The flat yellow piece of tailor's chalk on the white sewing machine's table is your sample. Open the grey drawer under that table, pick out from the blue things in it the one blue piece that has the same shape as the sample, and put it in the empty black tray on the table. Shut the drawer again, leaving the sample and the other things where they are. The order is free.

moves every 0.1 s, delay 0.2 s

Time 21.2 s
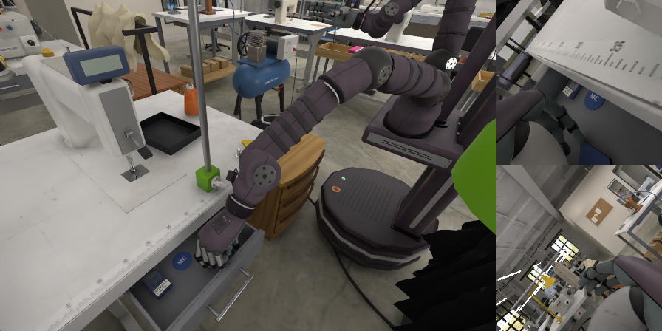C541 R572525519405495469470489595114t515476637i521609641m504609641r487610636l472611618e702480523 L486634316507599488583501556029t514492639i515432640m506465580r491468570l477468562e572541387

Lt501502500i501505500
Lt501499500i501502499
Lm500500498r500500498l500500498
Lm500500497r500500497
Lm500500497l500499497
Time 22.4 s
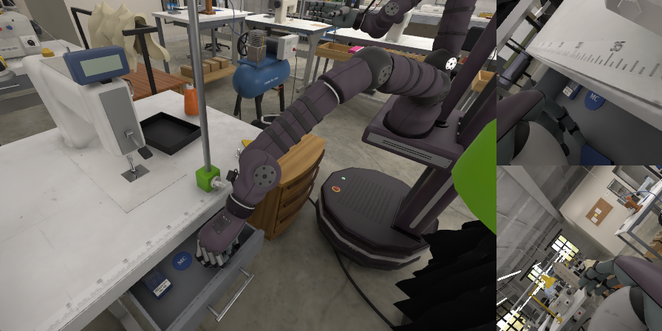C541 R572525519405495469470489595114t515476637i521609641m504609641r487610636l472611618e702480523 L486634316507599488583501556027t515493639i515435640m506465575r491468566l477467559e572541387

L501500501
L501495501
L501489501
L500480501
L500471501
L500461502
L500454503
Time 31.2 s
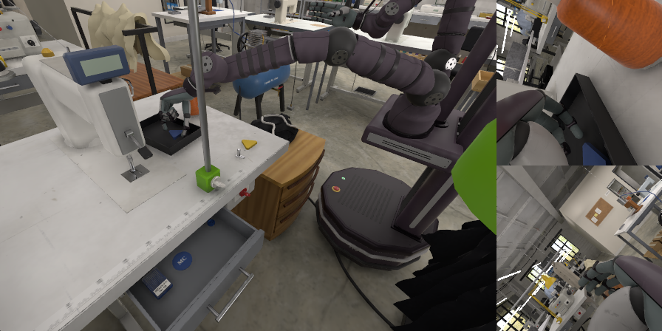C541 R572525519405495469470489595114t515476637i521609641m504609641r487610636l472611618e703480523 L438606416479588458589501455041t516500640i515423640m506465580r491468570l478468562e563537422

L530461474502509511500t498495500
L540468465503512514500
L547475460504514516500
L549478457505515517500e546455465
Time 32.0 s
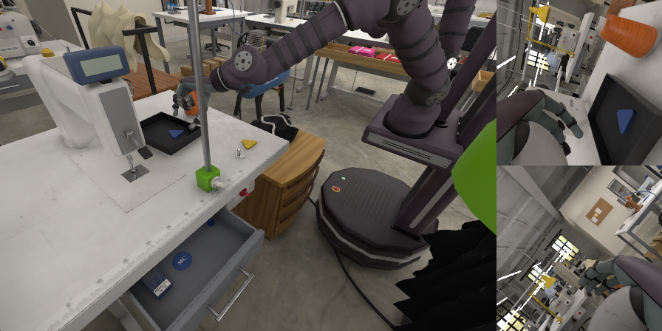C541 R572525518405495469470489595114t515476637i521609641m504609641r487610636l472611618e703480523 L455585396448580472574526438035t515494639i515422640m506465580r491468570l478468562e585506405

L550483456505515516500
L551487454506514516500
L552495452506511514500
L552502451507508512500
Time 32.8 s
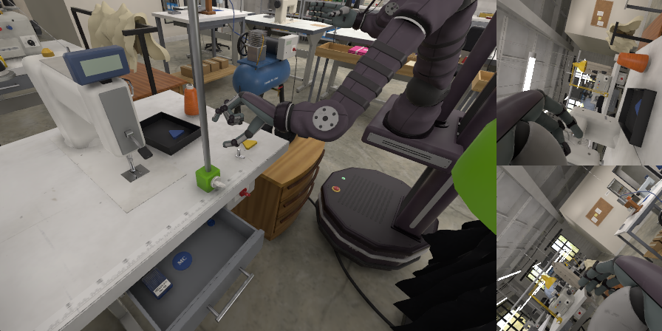C541 R572525518405495469470489595114t515476637i521609641m504609641r487610636l472611618e703480523 L487577366418558499541556427035t515494639i515422640m506465580r491468570l478468562e600501389

L540540462509492498500
L538543464509490496500
L537544465508489495500
L536545467509489495500
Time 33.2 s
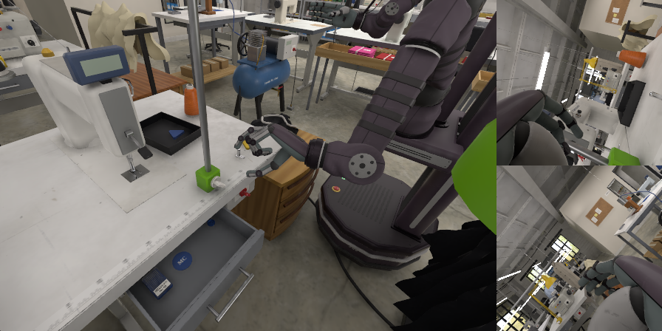C541 R572525518405495469470489595114t515476637i521609641m504609641r487610636l472611618e703480523 L501588351417556500543564436035t515494639i515422640m506465580r491468570l478468562e599507382

L536545466509489495500
L536544466509489495500
L536544466508489495500
L536544467508489495500
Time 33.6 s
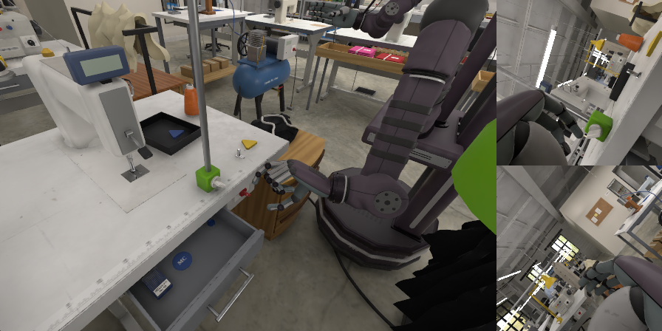C541 R572525518405495469470489595114t515476637i521609641m504609641r487610636l472611618e703480523 L513604338421561496555567449035t515494639i515422640m506465580r491468570l478468562e597514375

L535545465508489495500e503530476
L532545464509489495500
L516542461509492497500
L496538458509495500500
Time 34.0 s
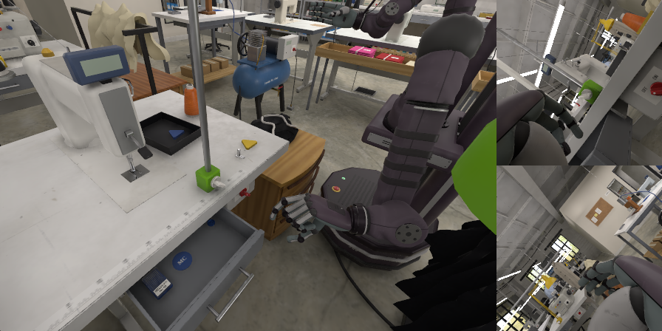C541 R572525518405495469470489595114t515476637i521609641m504609641r487610636l472611618e703480523 L525620325426567492565567464035t515494639i515422640m506465580r491468570l478468562e596524368

L478529463507498503500
L471520471505500504500
R501500501 L470511485503501503500
L473504498
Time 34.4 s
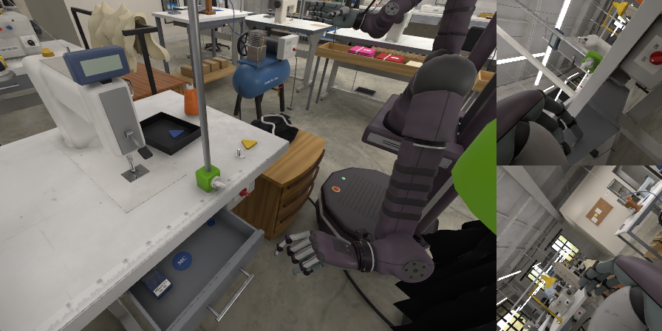C541 R572525518405495469470489595114t515476637i521609641m504609641r487610636l472611618e703480523 L526634311428569495568569476035t515494639i515422640m506465580r491468570l478468562e596540359

L476501508501500501500
L478499513
L476499518
L472498521
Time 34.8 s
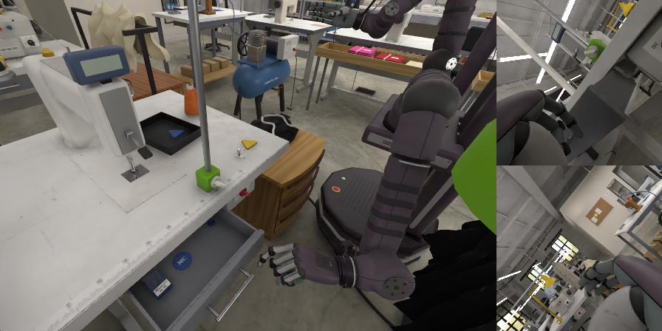C541 R572525518405495469470489595114t515476637i521609641m504609641r487610636l472611618e702480523 L516637309426567498566572478035t515494639i515422640m506465580r491468570l478468562e594549358

L468498524
L464499528i500497501
L463499529i500496501
L462498529i500495502
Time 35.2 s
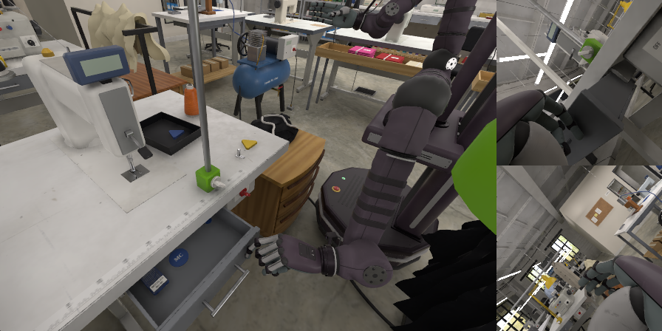C541 R572525518405495469470489595114t515476637i521609641m504609641r487610636l472611618e702480523 L508637315426567498566572478033t515494639i515425639m506465580r491468570l478468562e591548361

L464498528
L467498525i501495501
L474498521
L479498517i501495500
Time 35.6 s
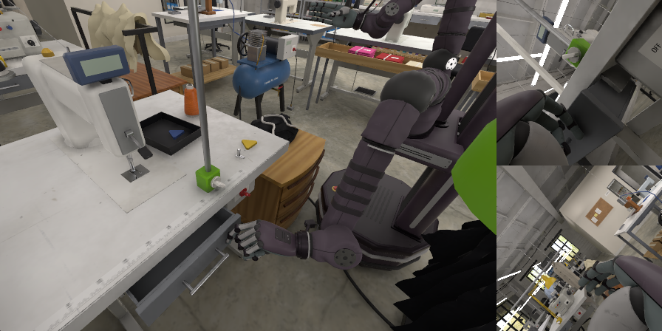C541 R572525518405495469470489595114t515476637i521609641m504609641r487610636l472611618e702480523 L496637325426567498566572478033t515494639i515425641m506465580r491468570l478468562e586547366

L484498514i501494501
L486498512
L490498509
hold
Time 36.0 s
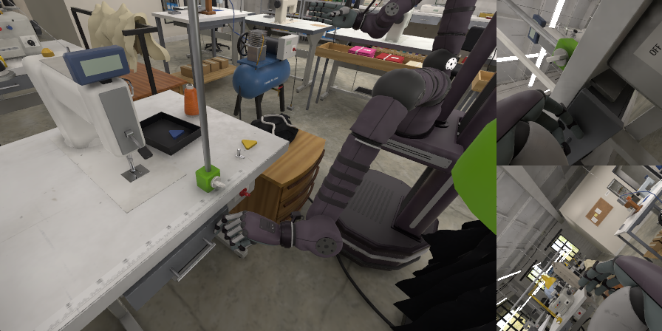C541 R572525518405495469470489595114t515476637i521609641m504609641r487610636l472611618e702480523 L488637331426567498566572478034t515494639i515423641m506465580r491468570l478468562e583547369

L497497503i500496500
hold
hold
hold
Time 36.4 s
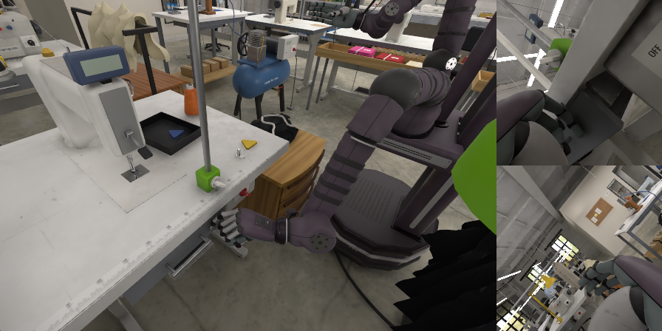C541 R572525518405495469470489595114t515476637i521609641m504609641r487610636l472611618e702480523 L486637333426567498566572478035t515494639i515422641m506465580r491468570l478468562e582548370

L505497497t500510500i500485499
L512497492t500512500i500480499
L522493485i500480499
L528489480i500488499
L530484478i500503500
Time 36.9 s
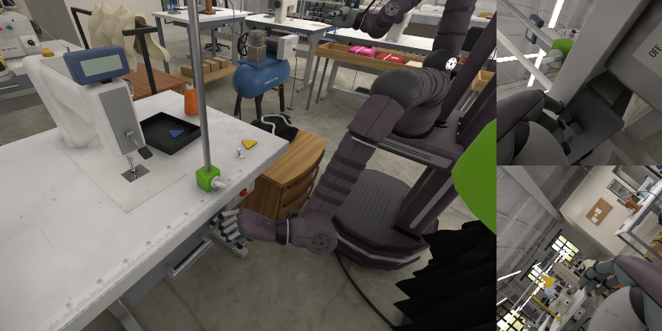C541 R572525518405495469470489595114t515476637i521609641m504609641r487610636l472611618e702480523 L487637332426567498566572478048t515501640i515412640m506465580r491468570l478468562e582547369

L527482481i500508501
L522483485i500509501
L516487490
L509491494
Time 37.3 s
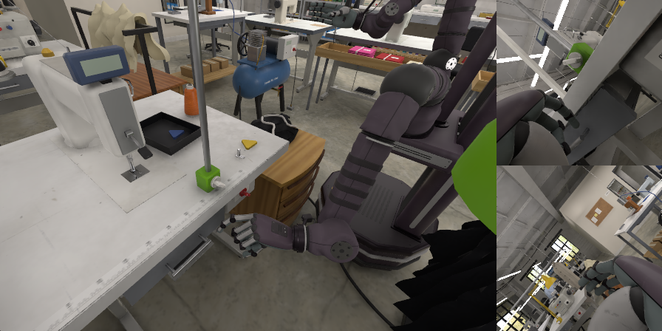C541 R572525518405495469470489595114t515476637i521609641m504609641r487610636l472611618e702480523 L496633325426567498566572478055t515505639i515406640m506465580r491468570l478468562e586544367

hold
hold
hold
hold
